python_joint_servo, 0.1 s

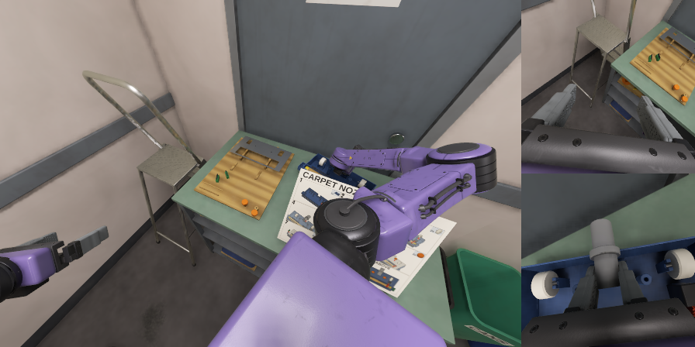R joints 68 120 71 101 30 57 89, 180 -764 70, -3 -60 -80, -100 5 0, 33. L joints 144 54 44 129 75 36 30, 503 100 327, 57 -48 -67, -65 -76 0, 94. Torso joints 835. Base. Head -49 49. Camera 102 -59 708, 43 -49 -75, -75 -66 0
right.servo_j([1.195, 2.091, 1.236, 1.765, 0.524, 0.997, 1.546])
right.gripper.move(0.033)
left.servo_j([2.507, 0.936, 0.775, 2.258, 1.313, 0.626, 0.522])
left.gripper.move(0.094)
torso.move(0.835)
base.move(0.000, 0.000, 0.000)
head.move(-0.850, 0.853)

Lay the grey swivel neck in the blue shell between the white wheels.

right.servo_j([1.213, 2.048, 1.177, 1.731, 0.490, 0.976, 1.603])
right.gripper.move(0.023)
